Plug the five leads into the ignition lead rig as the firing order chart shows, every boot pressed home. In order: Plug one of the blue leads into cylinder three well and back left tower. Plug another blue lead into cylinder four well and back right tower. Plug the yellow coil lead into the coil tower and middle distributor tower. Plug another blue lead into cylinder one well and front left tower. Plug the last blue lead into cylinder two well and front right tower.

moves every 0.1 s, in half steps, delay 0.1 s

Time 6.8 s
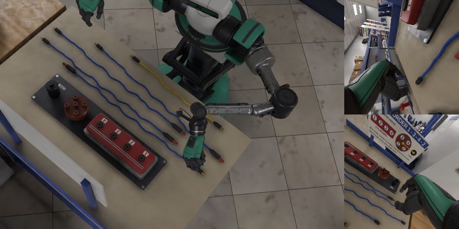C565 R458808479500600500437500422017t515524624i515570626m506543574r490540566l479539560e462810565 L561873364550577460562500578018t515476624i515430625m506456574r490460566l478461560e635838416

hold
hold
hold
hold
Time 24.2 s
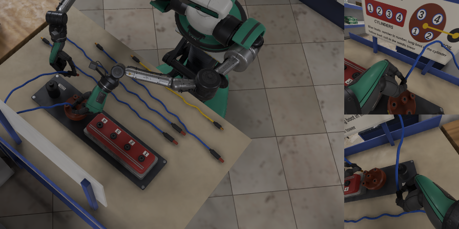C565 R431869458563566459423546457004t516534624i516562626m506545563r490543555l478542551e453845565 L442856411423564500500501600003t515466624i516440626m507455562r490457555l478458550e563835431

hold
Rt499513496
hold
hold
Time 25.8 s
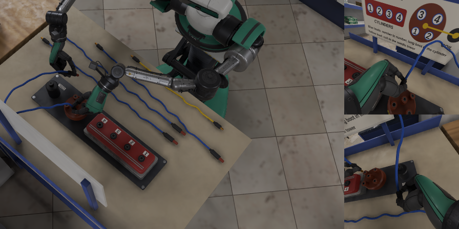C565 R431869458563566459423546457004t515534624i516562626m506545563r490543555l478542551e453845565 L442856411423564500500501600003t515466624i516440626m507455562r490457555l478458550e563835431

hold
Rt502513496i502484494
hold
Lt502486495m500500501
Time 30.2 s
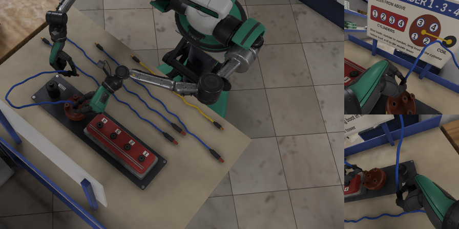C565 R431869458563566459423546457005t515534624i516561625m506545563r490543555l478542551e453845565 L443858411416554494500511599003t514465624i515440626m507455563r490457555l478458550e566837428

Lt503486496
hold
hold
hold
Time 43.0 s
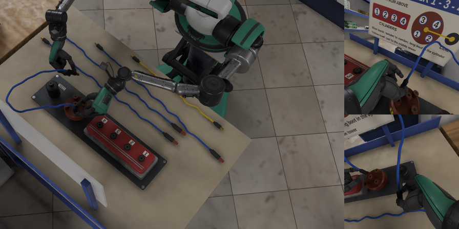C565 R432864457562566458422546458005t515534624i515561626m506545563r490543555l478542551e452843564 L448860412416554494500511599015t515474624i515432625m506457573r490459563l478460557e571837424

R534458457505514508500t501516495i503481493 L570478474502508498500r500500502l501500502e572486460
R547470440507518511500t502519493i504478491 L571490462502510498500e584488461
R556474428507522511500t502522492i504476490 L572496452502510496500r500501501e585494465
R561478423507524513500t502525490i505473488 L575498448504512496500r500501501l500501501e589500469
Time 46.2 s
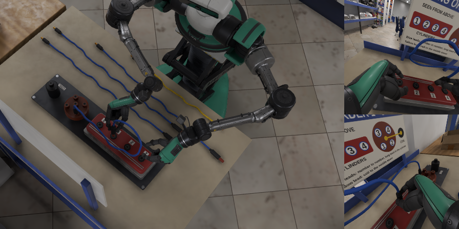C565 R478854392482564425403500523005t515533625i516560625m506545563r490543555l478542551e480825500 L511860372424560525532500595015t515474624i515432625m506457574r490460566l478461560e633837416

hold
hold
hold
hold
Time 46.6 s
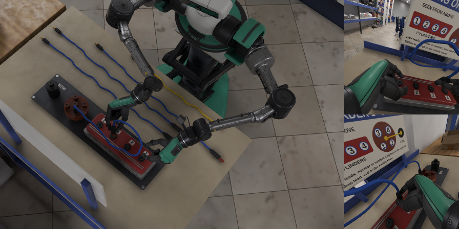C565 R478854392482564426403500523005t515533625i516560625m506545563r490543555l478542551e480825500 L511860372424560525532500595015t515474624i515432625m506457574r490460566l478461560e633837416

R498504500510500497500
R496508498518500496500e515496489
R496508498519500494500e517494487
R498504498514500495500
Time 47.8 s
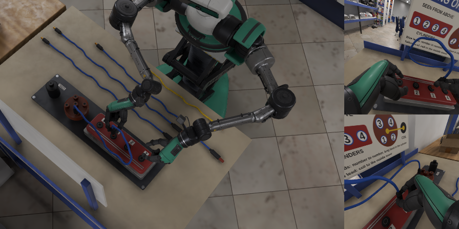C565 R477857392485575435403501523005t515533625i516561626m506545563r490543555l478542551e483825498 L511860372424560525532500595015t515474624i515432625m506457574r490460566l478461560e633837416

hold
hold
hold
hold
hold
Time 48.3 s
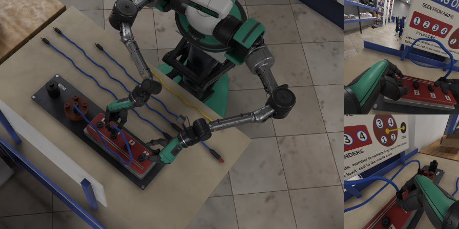C565 R477857392485575435403501523005t515533625i516561626m506545563r490543555l478542551e483825498 L511860372424560525532500595015t515474624i515432625m506457574r490460566l478461560e633837416

hold
R496502500
R494506499
R496510500 L500500500
R500510500
R500508500
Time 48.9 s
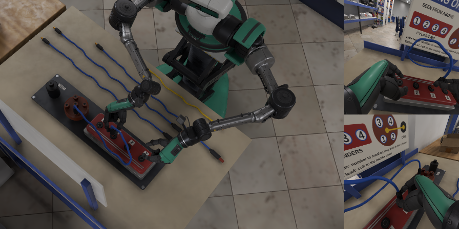C565 R476858392485575435403501523005t516533625i516561626m506545563r490543555l478542551e483825498 L511860372424560525532500595015t515474624i515432625m506457574r490460566l478461560e633837416

R500508500t503518494i502483494
R500508500502500500500t503521492i502480492
Rt503524490i503478490
R500508498t504527488i505476489
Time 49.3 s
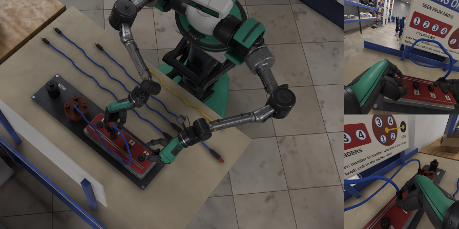C565 R476858392485575435403500523004t516533625i515560625m506545563r490543555l478542551e483826498 L511860372424560525532500595015t515474624i515432625m506457574r490460566l478461560e633837416

Rt504530487i506473488
Rt504531486i506472487
Rt503531486
hold
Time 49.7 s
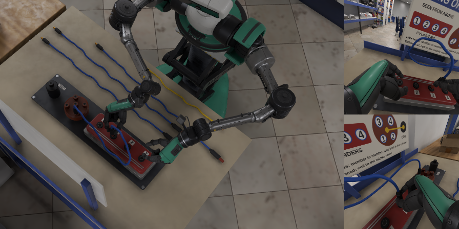C565 R476858392485575435403500523004t517534624i516560625m506545563r490543555l478542551e483826497 L511860372424560525532500595015t515474624i515432625m506457574r490460566l478461560e633837416

R500506498
R500500500
R500494500
R500492498
R500490500t503526489i504476490
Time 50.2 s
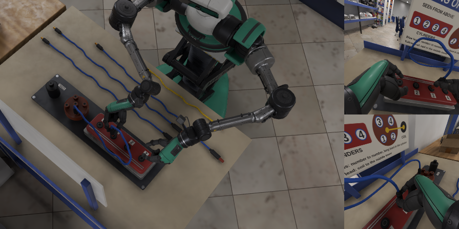C565 R476858392485575436403500523004t516534624i516560625m506545563r490543555l478542551e483825497 L511860372424560525532500595015t515474624i515432625m506457574r490460566l478461560e633837416

Rt502518494i503484495m500500499
Rt501514495i500487495
Rt504514496i498486495
hold
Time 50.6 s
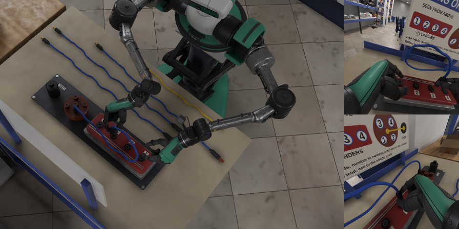C565 R476857392485575436403500523005t514534624i515561625m507545562r490543555l478542551e483825497 L511860372424560525532500595015t515474624i515432625m506457574r490460566l478461560e633837416

Rm500500501
hold
hold
hold
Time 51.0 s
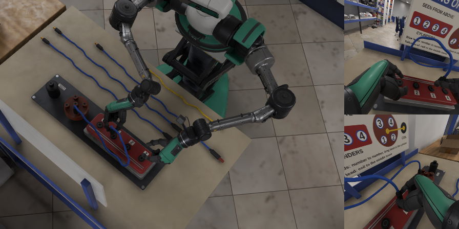C565 R476857392485575436403500523005t516533625i515561625m507545562r490543555l478542551e483825497 L511860372424560525532500595015t515474624i515432625m506457574r490460566l478461560e633837416

hold
hold
hold
hold
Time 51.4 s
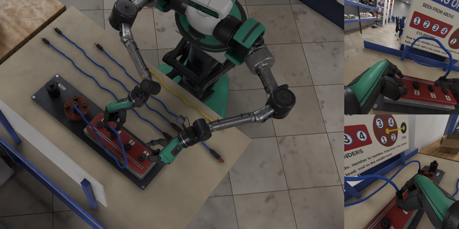C565 R476857392485575436403500523005t516533625i515561625m507545563r490543555l478542551e483825497 L511860372424560525532500595015t515474624i515432625m506457574r490460566l478461560e633837416

hold
hold
Rt501515495
hold
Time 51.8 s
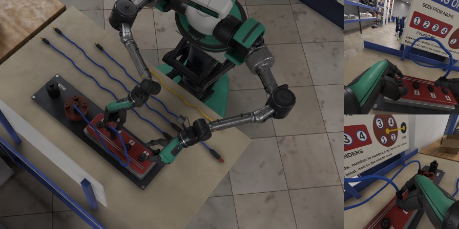C565 R476857392485575436403500523005t516533625i515561625m507545563r490543555l478542551e483825497 L511860372424560525532500595015t515474624i515432625m506457574r490460566l478461560e633837416

hold
hold
hold
hold
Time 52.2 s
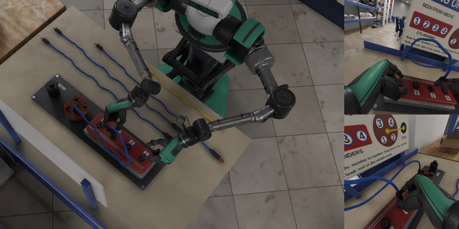C565 R476857392485575436403500523005t515534624i515561625m507545563r490543555l478542551e483825497 L511860372424560525532500595015t515474624i515432625m506457574r490460566l478461560e633837416

hold
R504502498
R504508494
R504510496
R502508498
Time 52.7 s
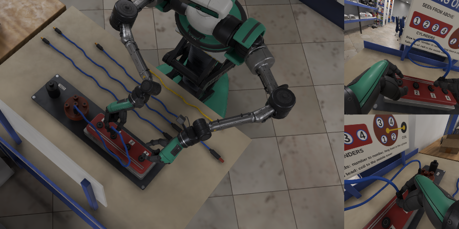C565 R477858391485575436403500523005t515534624i515561625m507545563r490543555l478542551e484826497 L511860372424560525532500595015t515474624i515432625m506457574r490460566l478461560e633837416

R500506500
R498506502
hold
R500500500
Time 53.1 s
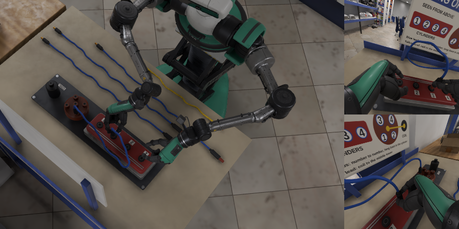C565 R477860391485575436403500523005t515534625i515561625m507545563r490543555l478542551e484827497 L511860372424560525532500595015t515474624i515432625m506457574r490460566l478461560e633837416

hold
hold
hold
hold
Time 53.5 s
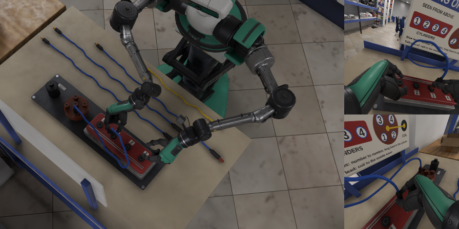C565 R477860391485575436403500523005t515534625i515561625m507545563r490543555l478542551e484827497 L511860372424560525532500595015t515474624i515432625m506457574r490460566l478461560e633837416

hold
hold
hold
R502506504
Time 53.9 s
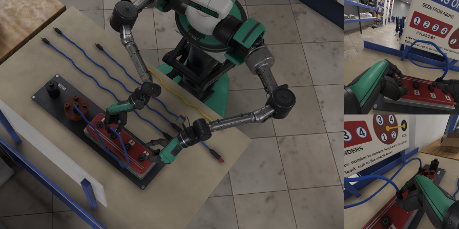C565 R477860391485575436403500523005t515534625i515561625m507545563r490543555l478542551e484827497 L511860372424560525532500595015t515474624i515432625m506457574r490460566l478461560e633837416

R502514504
R502520504t501517494i502485495
R502526500t501520493i503482494
R500528500t502523491i504479492
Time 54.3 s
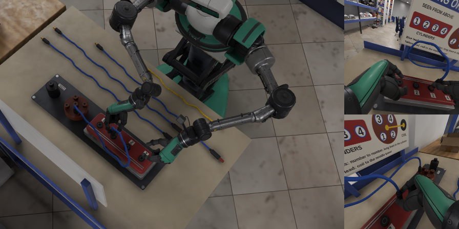C565 R477862392485575435403500523004t516534624i515561625m507545563r490543555l478542551e483828497 L511860372424560525532500595015t515474624i515432625m506457574r490460566l478461560e633837416

R500530500t502525489i504476490e498506500
R500532498t501528487i504473488
R498532496t499530486i500470486
hold
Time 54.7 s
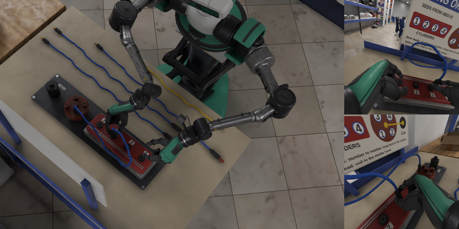C565 R478864392484574435403500523003t519535624i520561626m507545563r490543555l478542551e483828497 L511859373424560525532500595015t515474624i515432625m506457574r490460566l478461560e633838416

Rt501529487i503470485
hold
hold
hold
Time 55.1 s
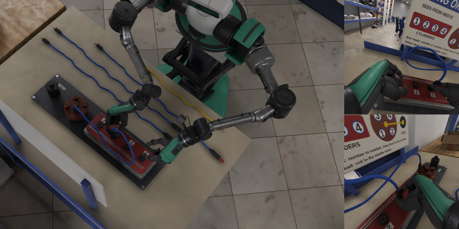C565 R478864392484574434403500523003t517535624i517561625m507545563r490543555l478542551e482828497 L511860373424560525532500595015t515474624i515432625m506457574r490460566l478461560e633838416

hold
hold
hold
R498516498
R498510498
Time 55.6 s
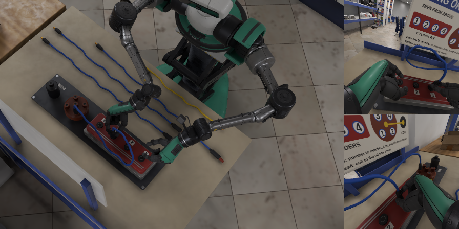C565 R478864392484574434403500523004t517535624i516561625m507545563r490543555l478542551e482828497 L511860373424560525532500595015t515474624i515432625m506457574r490460566l478461560e633838416

R498506498
R498500500
R498496500
R500494500
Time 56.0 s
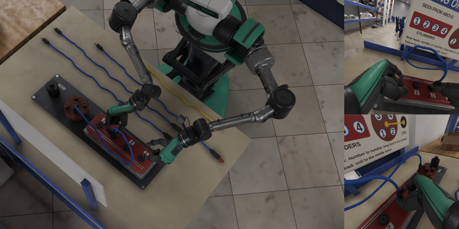C565 R477864392485575435403500523004t515534624i516560625m507545563r490543555l478542551e483828497 L511860372424560525532500595015t515474624i515432625m506457574r490460566l478461560e633838416

hold
hold
R500496502
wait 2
Rt503516495i503484495
Rt501500500i500499500
Rt500499500i500501500
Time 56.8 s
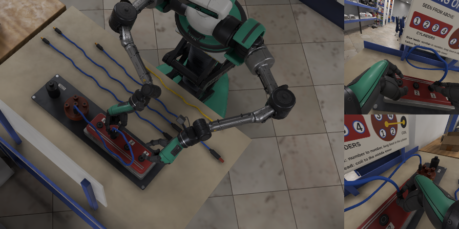C565 R477863392485575436403500523005t515533624i516561626m507545563r490543555l478542551e483828497 L511860372424560525532500595015t515474624i515432625m506457574r490460566l478461560e633838416

Rt500499499i499501499
Rt501499499i500502499
Rt501499500i500502500
Rt501494500i500506500m500498503r500499504l500499503
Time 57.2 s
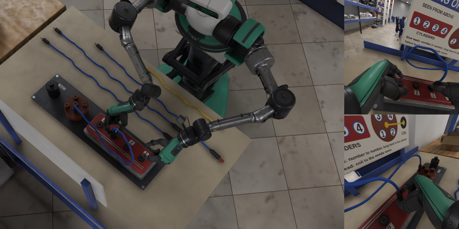C565 R477863392485575435403500523009t515531624i515564625m507545563r490543555l478542551e483828497 L511860372424560525532500595015t515474624i515432625m506457574r490460566l478461560e633838416

Rt500495500i500504500m500499504
Rm500499507r500498506l501498506
Rm500499507r500499503
R503488512t500497500i500502500m500498504l500500503 L502500502t500503500i500498500
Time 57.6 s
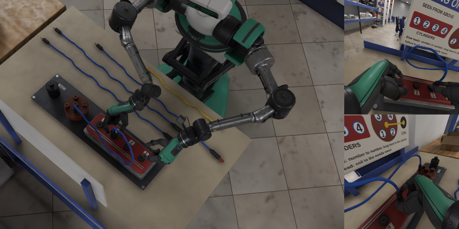C565 R477863392485575436403500523015t515526624i515568625m507543570r490541562l479539557e483828497 L511860372424560525532500595015t515474624i515432625m506457574r490460566l478461560e633838416

R511468533m500500503r500500502l500500502 L505500506
R516460550l500500502e477468530 L513498515
R521468558504498500500m500501502r500500502 L524498524498500498500
R513482557510494503500r500500502 L532500525495502492500
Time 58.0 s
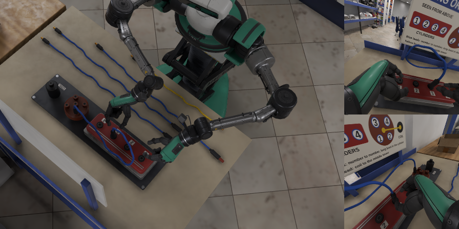C565 R480857401485575436403500523018t515523624i515570625m507543573r490541564l478539559e478822503 L513860375424561525532500595018t515477624i515430625m506457574r490460566l478461560e637838417

R500496552516490505500 L535504517491504483500
R480504546522486506500r500500502 L532504507488504477500
R466510543527484508500 L529504494486504475500
R458512541529482508500e477490538 L525504488484506473500
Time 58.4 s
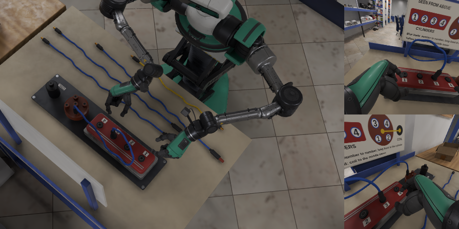C565 R477857412487583446401492513019t515523624i515570625m507543574r490541566l479539559e472821510 L521861377435573521534503594018t515477624i515430625m506457574r490460566l478461560e640837418

R457510539529480508500 L523504484484506471500
R457510539529480508500 L523506484482506470500
R457510537529482510500 L523506484482506470500
R457510537529482510500 L523506484482506470500
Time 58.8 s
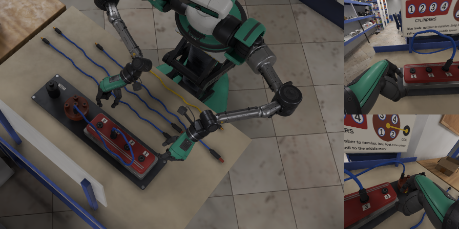C565 R468860420487592463401484496019t515523624i515570625m507543574r490541566l479539559e467819518 L527863373454587514539506592018t515477624i515430625m506457574r490460566l478461560e638835418

R459510539529482508500e485494531 L523506486484506471500
R459510539529482508500e487492531 L523506486484506471500
R457510539529480510500e487494531 L523506486482506470500
R457510539529480510500 L523508486482506470500
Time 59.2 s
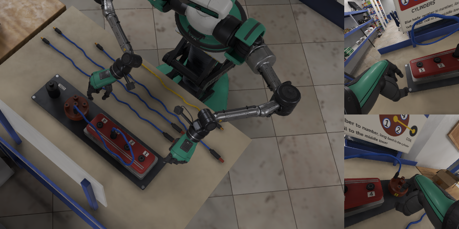C565 R458862429483597481405479478019t515523624i515570625m507543574r490541566l479539559e464818525 L533865370474597505545507589018t515477624i515430625m506457574r490460566l478461560e636832417

R459514539529482508500 L523510486482504470500e488484499
R459512537529482508500 L523508484482504470500
R459510539529482510500 L523506486482506470500
R458514541529482510500 L523512486484506471500
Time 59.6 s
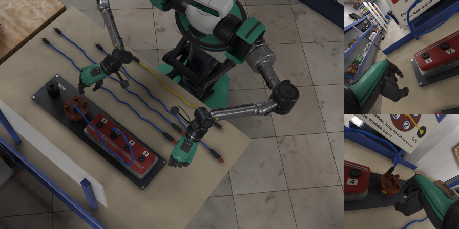C565 R449865438477597500411479460019t515523624i515570625m507543574r490541566l479539559e461818530 L539867366496600494550507586018t515477624i515430625m506457574r490460566l478461560e633830417

R459512539527482508500 L521508486484506471500
R459512537527480508500 L523510486482506470500
R459512539529480510500 L523510486482506470500
R461512539529482510500 L523510486482504472500
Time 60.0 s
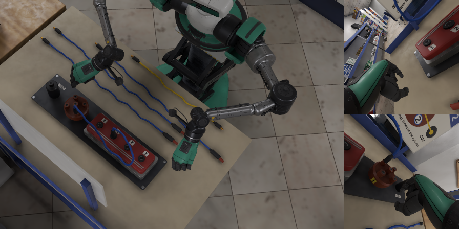C565 R439868446469594517419483444019t515523624i515570625m507543574r490541566l479539559e459819536 L544869362517597482555506583018t515477624i515430625m506457574r490460566l478461560e631829416

R459512539529482508500 L523510486484504473500e490490501
R459514539529482508500e496500524 L523510486484506471500e490488501
R458514541529482510500e496500526 L523510486482506470500
R463512537527482510500e496500526 L523510486482506472500
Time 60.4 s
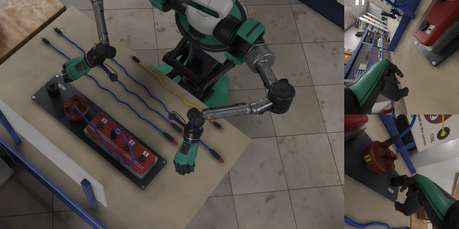C565 R430871455459586532429491431019t515523624i515570625m507543574r490541566l479539559e458820541 L550872359537588470560503580018t515477624i515430625m506457574r490460566l478461560e629827416

R465508535525482508500 L521508488484504475500
R471510530522486506500 L519510492488504477500
R478508522514490505500 L513508493491504483500
R487504511508494503500 L508504495495502492500
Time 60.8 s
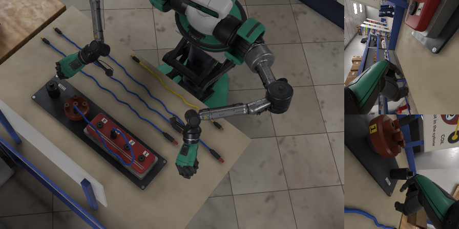C565 R423873462451578539437499423019t515523624i515570625m507543574r490541566l479539559e457820545 L555873356549578461562500578018t515477624i515430625m506457574r490460566l478461560e628827416

hold
hold
R502500500
hold
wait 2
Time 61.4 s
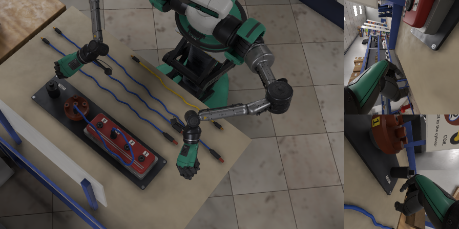C565 R423873462450577540438500422019t515523624i515570625m507543574r490541566l479539559e457820546 L555873356550577460563500578018t515477624i515430625m506457574r490460566l478461560e628827416

B498494500
B494485500
B490474501
B487465500
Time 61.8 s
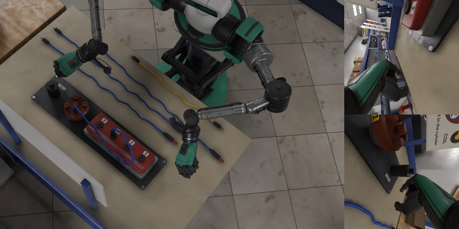C565 R420873467450577540438500422019t515523624i515570625m507543574r490541566l479539559e453820551 L553874361550577460562500578018t515477624i515430625m506457574r490460566l478461560e625827422

B484458500
B481454500
B481452501
B481452501
